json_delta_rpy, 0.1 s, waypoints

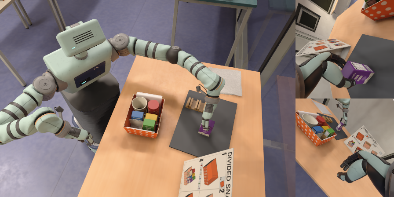R 499 -221 193, 0 0 -100, 77 64 0, 14, tips 13 26 104, 17 53 105, 4 53 105. L 749 281 108, 23 12 -97, -44 90 1, 46, tips 13 -10 104, 18 -69 105, 3 -69 105. Base. Camera 957 -244 1023, -45 35 -82, 64 77 -2

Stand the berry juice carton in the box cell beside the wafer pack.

{"right": {"position": {"x": -0.1, "y": -0.3, "z": 0.0}, "rotation": {"roll": 0.1, "pitch": -0.4, "yaw": 0.2}, "thumb": {"thumb_x": 0.0, "thumb_y": 0.2, "thumb_z": 0.0}, "middle": {"middle_x": -1.0, "middle_y": 0.1, "middle_z": 0.0}}, "left": {"position": {"x": 0.0, "y": 0.0, "z": 0.1}, "rotation": {"roll": -0.1, "pitch": 0.1, "yaw": 0.2}, "grip": 0.50, "thumb": {"thumb_x": -0.1, "thumb_y": -2.5, "thumb_z": 0.0}, "index": {"index_x": 0.0, "index_y": 3.0, "index_z": 0.0}, "middle": {"middle_x": 0.0, "middle_y": 3.1, "middle_z": 0.0}}, "base": {"forward": 0.6, "left": -0.2, "turn_left": 0.0}}
